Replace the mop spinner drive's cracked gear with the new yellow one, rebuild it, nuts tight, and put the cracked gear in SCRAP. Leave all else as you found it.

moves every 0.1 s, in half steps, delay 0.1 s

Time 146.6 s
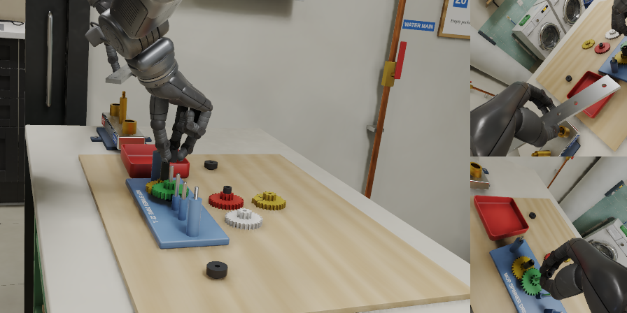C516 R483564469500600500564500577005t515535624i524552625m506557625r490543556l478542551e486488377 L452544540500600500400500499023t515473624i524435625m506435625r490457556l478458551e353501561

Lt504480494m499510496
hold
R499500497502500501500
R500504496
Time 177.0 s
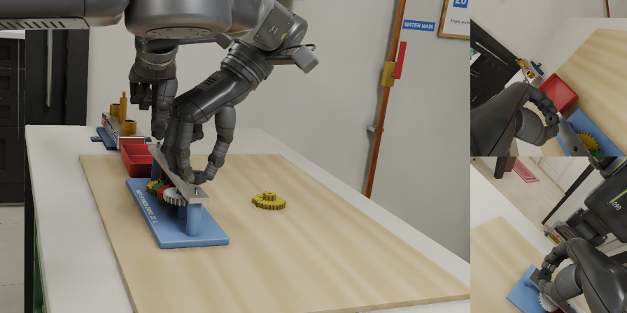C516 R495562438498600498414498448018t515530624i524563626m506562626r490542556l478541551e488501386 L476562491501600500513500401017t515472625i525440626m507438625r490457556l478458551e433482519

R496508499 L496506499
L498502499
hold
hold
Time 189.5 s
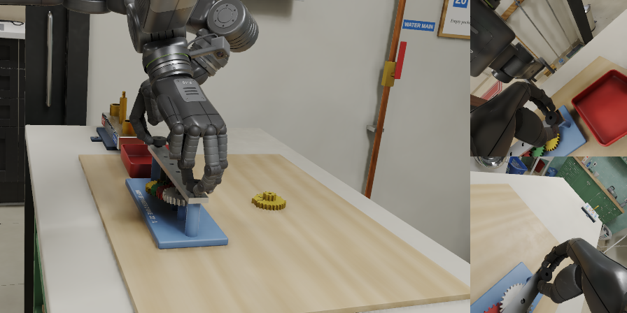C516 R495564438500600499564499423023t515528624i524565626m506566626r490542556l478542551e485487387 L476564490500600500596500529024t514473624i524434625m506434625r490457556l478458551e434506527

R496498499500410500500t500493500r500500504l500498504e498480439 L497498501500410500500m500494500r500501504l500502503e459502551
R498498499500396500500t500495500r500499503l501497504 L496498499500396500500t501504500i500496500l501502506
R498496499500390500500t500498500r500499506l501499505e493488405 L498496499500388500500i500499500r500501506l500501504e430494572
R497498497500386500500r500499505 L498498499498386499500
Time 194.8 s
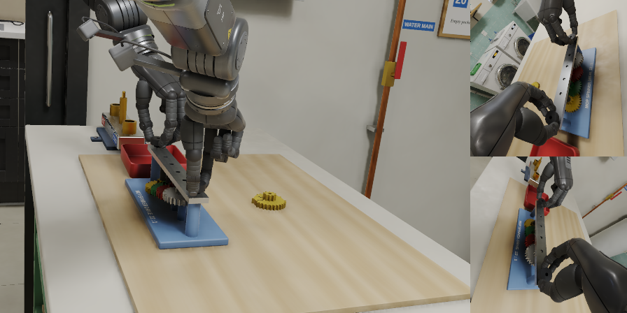C516 R495565438500600500514500599017t516530624i524562626m506563626r490541557l478541552e478486343 L475565490500600501415500553017t516469624i524437626m506437625r490459557l479459552e401484550

R496500499498560499500e505522493 L500498500500560500500e502582522
R499500497500566500500e512546492 L498498499500566500500
R499498497500576500500e519558505 L497498501500576500500
R499498497500590500500 L500498500500590500500t499481493r500499500
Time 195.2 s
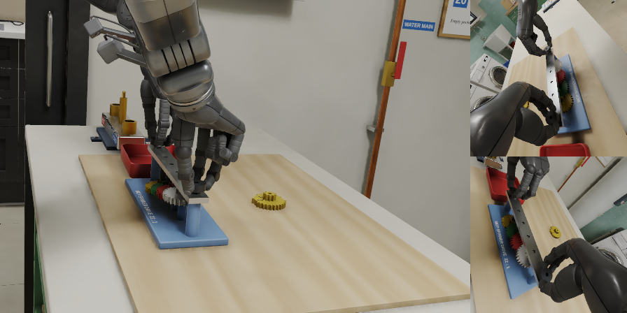C516 R495565438500600500553500585017t515530624i524561626m506563626r490542556l478542551e478488343 L475565491500600500444500583017t516469624i524437626m506438625r490458556l478458551e402499554

R498498499501602498500 L500498500500602500500
R498498499499610497500e532496596 L500498500500610500500e578528453
R498498499500616500500 L500498500502614501500
R498498499500618500500e519490619 L500498500502618501500e588504427
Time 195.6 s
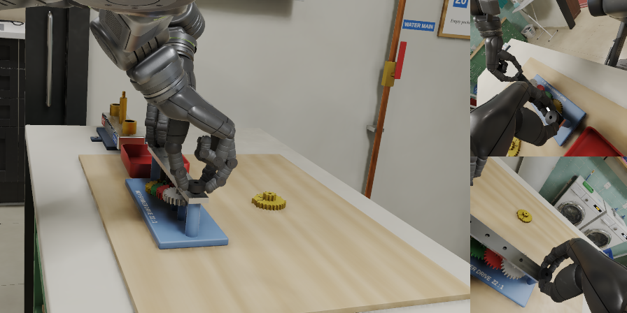C516 R495565438500600500595500532017t515530624i524561626m506563626r490542556l478542551e484493355 L476565491500600499509500600017t516469624i524437626m506438625r490457556l478458551e413507548

R498498499500614500500e510492613 L500498500502616501500e581490422
R498498499498612499500e505498600 L498498499503612499500
R498498499499604502500e497494587 L498498499503604499500
R498498499500592500500e489476575 L500496500503592499500
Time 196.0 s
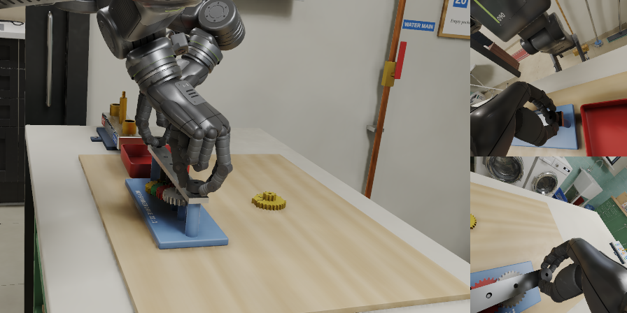C516 R495565438501600500588500452017t515530624i524561626m506563626r490542556l478542551e487492377 L476565490500600499579500561017t515469624i524437626m506438625r490457556l478458551e429506534

R497498501500564500500e490476550 L500496500502564501500e528484459
R497498501500530500500 L498498499502530501500
L498496499
hold
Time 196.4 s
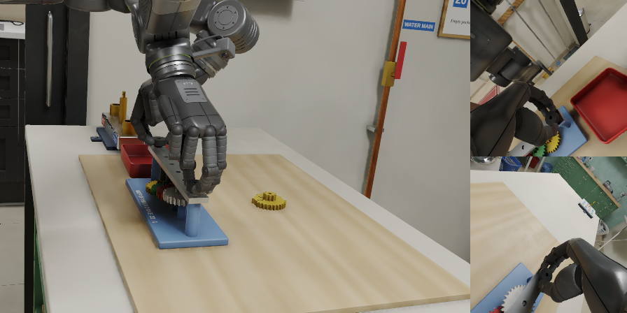C516 R495565438500600500556500417017t514530624i524561626m506563626r490542556l478542551e485488387 L476565490499600500598501519017t515470624i524437626m506438625r490457556l478458551e435504526

hold
R496498499500498500500t502514495i498492497m500493497r500501499 Lt500486496i498509497m500507497
R496498500500496500500t501504499i499498499m500498499r500501500 L498496499501498498500t500496499i499503499m500502499
R496498500500492500500t500499500i500501500m500501500r500499500 L498496499501492498500t500501500i500499500m500499500
R496496499500484500500t500499500i500501500m500501500r500499500 L499496502500484500500t500501500i500499500m500499500
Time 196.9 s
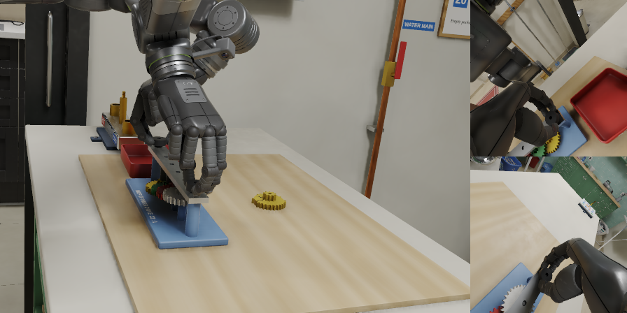C516 R495565438500600500557500418018t515530624i524562626m506564626r490543556l478542551e485488387 L476565490500600500598500519018t515470624i524437626m506437625r490457556l478458551e435504526

R496498499500460500500t500498500i500501500m500501500 L497498501500460500500t500502500i500499500m500498500
R498498499500434500500t500497500i500502500m500502500 L497498501500434500500t500502500i500498500m500498500e474500535
R498498499500412500500t500494500i500508499m500506499r500500502l500499501 L497498501498412499500t500506500i500492499m500494499r500501502l500501501
R499498497500398500500t500493500i499509499m500507499e495478423 L497498501501398498500t500508500i499493499m500493500r500503503l500501503
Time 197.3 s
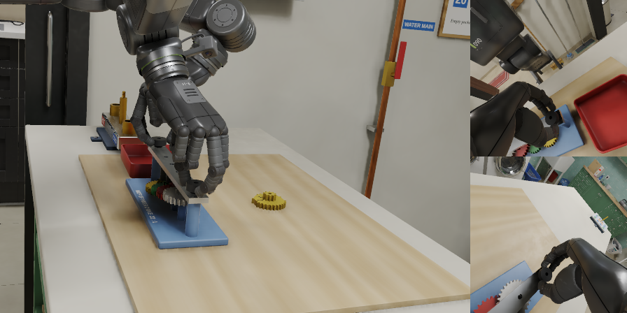C516 R495565438500600500577500437023t515527624i525564626m506566626r490542556l478542551e485487383 L476565491500600501589500545023t515473624i524434626m506434626r490457556l478458551e432505530

R497498497500390500500t500496500i499506499m500505499r500499506l501498505 L496500499500388500500t500505500r500502506l501502506e432496571
R496496499500388500500i499502500r500499504l501499504 L496496499498386499500t500501500m501498500r500501505
R499498497500386500500e483506387 L496498499498384499500l500501502
R499498497500388500500m501499500r500500502l500500502 L498498499501388498500i500501500r500500502l500500502
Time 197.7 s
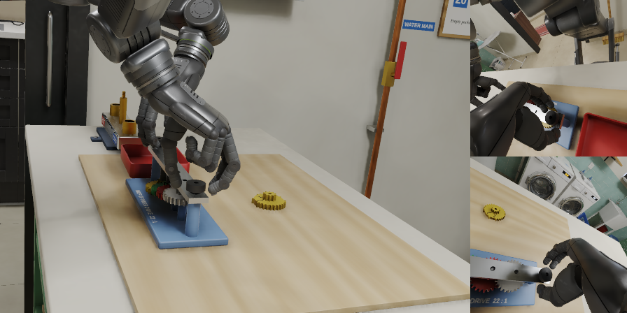C516 R494565438500600499600500508036t515521624i524572625m506572625r490541561l479539555e483484365 L476565491500600501533499594036t515479624i523428625m506428625r490459562l479461556e419504544

R500498496502394501500r500500502e474506406 L498498499501394498500r500500502e429466541
R500498496502402501500r500500502l500500502 L496496499499404497500
R501498498502418501500r500500502l500500502 L496498499498418499500r500500502l500500502e459448512
R502498501502434501500r500500502e486474492 L499498497498434499500
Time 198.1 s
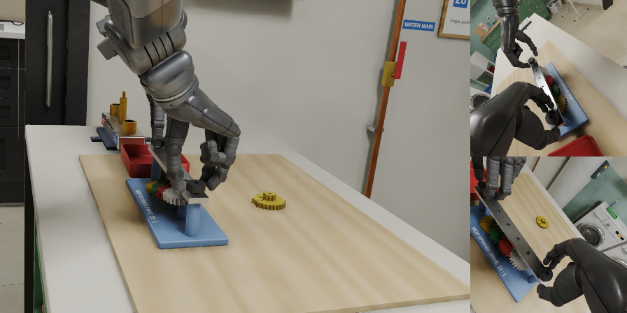C516 R494565437500600499567501574035t515522624i524572625m507572625r490541564l478539557e479484347 L476564491500600501459499591035t515478624i523428625m507428625r490459564l478461558e404497553

R503496499500444500500r500500502 L498498499498444499500r500500502
R503496499501448498500l501500501e498504493 L498498499500446500500
R502496501501448498500 L496498499500448500500e503452482
R501500498500446500500 L497498497500448500500e500482494
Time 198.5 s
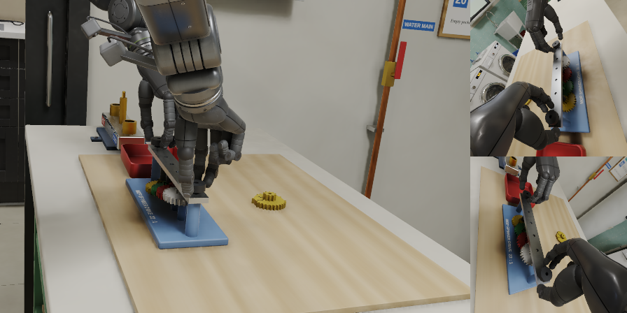C516 R495565438501600499529500596035t515522624i524572625m507572625r490540566l478539559e477481345 L475565491500600500424500565035t515478624i523428625m507428625r490459566l478461559e401486551

R498500499500440500500 L497500497500440500500e502526507
R496498499500434500500 L500496500500432500500e507540509
R498498499500424500500 L499496502500422500500e520546503
R498498499500410500500 L500496500501408498500
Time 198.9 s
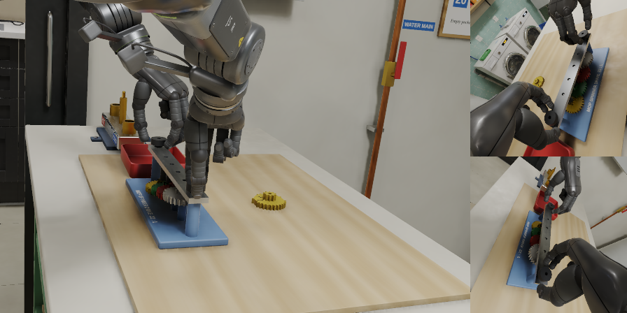C516 R495565437501600499488501599035t515522624i524572625m507572625r490540566l479539559e480493343 L475565490499600500404499529035t515478624i523428625m507428625r490459566l478461559e402488551

R497498501500398500500 L501498498501398498500
R497498501500390500500e529532580 L501498498501390498500
R500498500500386500500 L499498497500386500500
R498498499500384500500e521510607 L499498497502384501500e587494424
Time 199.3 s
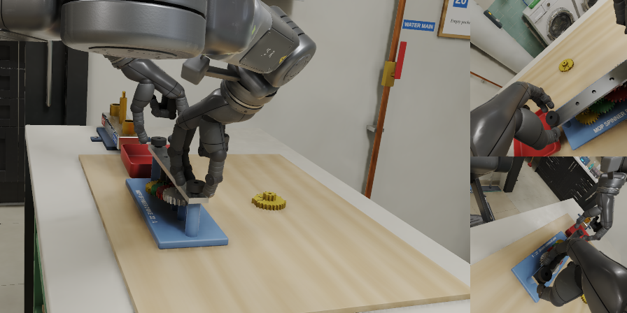C516 R495565438501600500427500569035t515522624i524572625m507572625r490540566l479539559e485502354 L475565490500600500408500461035t515478624i523428625m507428625r490459566l478461559e413492546

R497500501498386499500 L498500499501386503500e581494417
R497498501499386497500 L498498499502388501500
R498498499497394497500e501498588 L496498499502394501500e553494428
R498498499496406499500 L496498499499406502500e538470433
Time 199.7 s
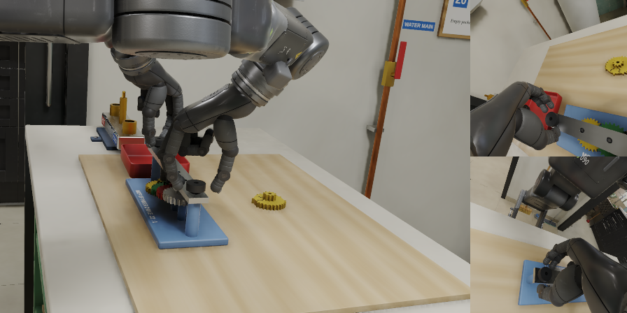C516 R495565438500600501400500494035t515522624i524572625m507572625r490540566l479539559e488504375 L476565490501600500465500406035t515478624i523428625m507428625r490459566l478461559e429492531

R498498499496434499500 L498496499500434500500
R498498499498468499500 L499496497500468500500
hold
L498498499
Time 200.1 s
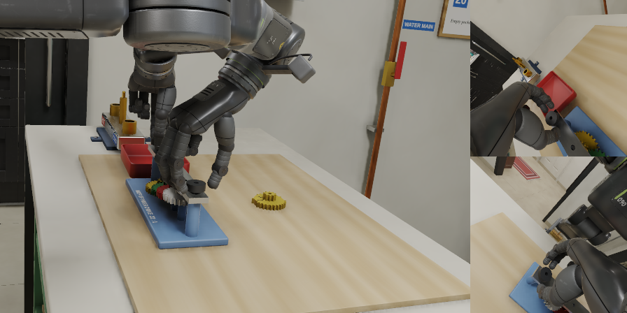C516 R495565438500600500414500448035t515522624i524572625m507572625r490540566l479539559e488503385 L476564490500600500513500401035t515478624i523428625m507428625r490459566l478461559e434489522

R498498499501500498500 L498500499500500500500
hold
hold
R498498499500502500500t500502500i500498500m500498500 L498498499500502500500t500498500i500502500m500502500
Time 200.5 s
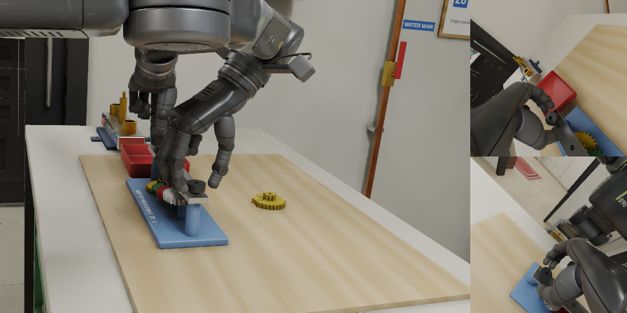C516 R495565438500600500415500448035t515522624i524572625m507572625r490540566l479539559e488503385 L476565490500600500514500401035t515478624i523428625m507428625r490459566l478461559e435489522

Rt500505500i500496500m500496500 L496498499500504500500t500496500i500504500m500505500
R498498499500504500500i500496500 Li500504500
Rt500504500i500496500m500496500 L497496501500504500500t500496500i500504500m500505500
R498498499500504500500t500504500i500496500m500496500 Lt500497500i500504500m500505500
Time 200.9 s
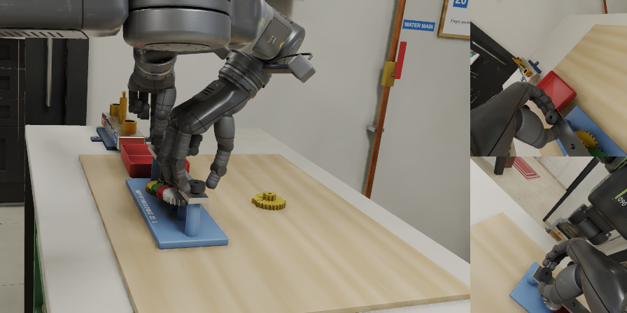C516 R495565438500600500414500450027t515526624i524568625m507568625r490540566l479539559e488503384 L475565490500600500512500401027t515474624i523432625m507433625r490459566l478461559e434489522

R496498499500508500500i500496500m500496500 L498498499500508500500t500497500i500504500m500505500
R498498499500534500500t500504500i500496500m500501500e501500481 L498498499500534500500t500497500i500504500m499500500e491488507
R498498499500564500500t500501500i500501500 L498498499500564500500t500496500i500499500m500499500
R499498497500590500500t501507498i499497499m499497499r500500499l500500499e502502439 L498498499500588500500t500497499i500502499m500503499e463476541
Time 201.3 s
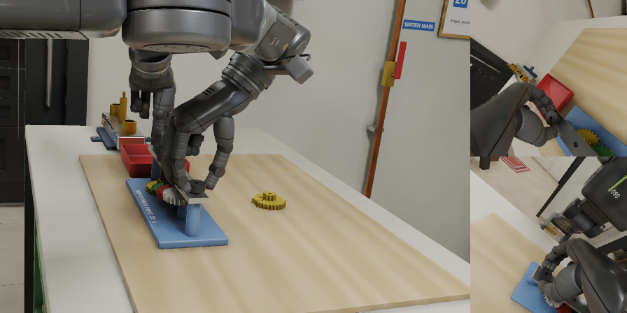C516 R495565438500600500406500465022t514529624i524565626m507566625r490540566l479539559e488503383 L476564490500600500495500400022t515472624i524436626m506435626r490459566l478461559e433487523

R497498497500602500500t502514496i499493498m499492498r500500497l500500497 L496498500500602500500t500489497i499505499m500507498r500500497l501500498
R496498499501612498500t503521493i499490497m499489496e492496403 L496498500500612500500t500482494i499510497m499511496e438486566
R497498501503616499500t502519494r500500497 L495498502498616499500t500480493l501499497
R497496501503614499500i499491497m500489496r500500497l501501498e479486398 L495498502498614499500t500480493i499509497m500511495r500500497e418500576
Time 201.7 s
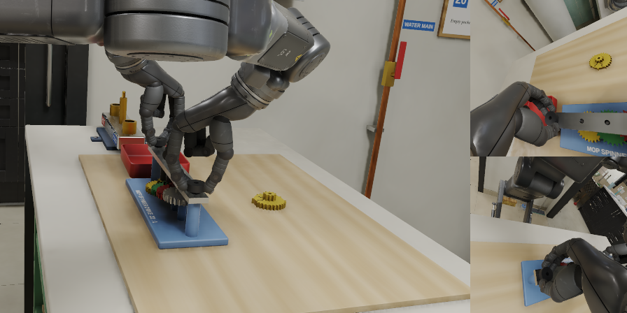C516 R495565437501600499407501538018t515531624i524563625m506565625r490540563l479539557e488504367 L476565490499600500429500430018t516470624i524437625m506436625r490459564l479461558e424484533

R497496501502612501500t501512497i499494499m500492498l501501498 L495498502500614500500t500481494m500511496l500500498
R499498502502608501500t501513496r500500497l501501498e470468422 L497498503500610500500r500500497l500500498e420502557
R500498500502602501500r500500497l500500498 L497498503498602499500t499481494r500500497l500500498
R500496500501586498500t501513496l500500498 L497498503498586499500
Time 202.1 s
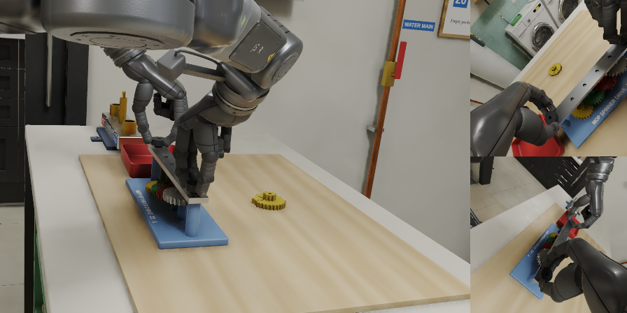C516 R495565437500600499461501592018t515531624i524563625m506565625r490540560l479540554e483500348 L475565490499600501400499501018t517469624i524437625m506436625r490459561l479460555e408484547

R499498502503570499500t501514496r500501497l500500498 L499498504498570499500t499482494m500512495r500500497l500499498e476484506
R499498502500560500500t501515495i498493497m500491496l500501498e485440501 L499498502498560499500
R500498500500556500500t500514496i499494498m500492497 L499498502498556499500e492516510
R500498500500554500500t500513496r500501499e490448515 L501498503500552500500t499483494r499499498l500499498e491554524
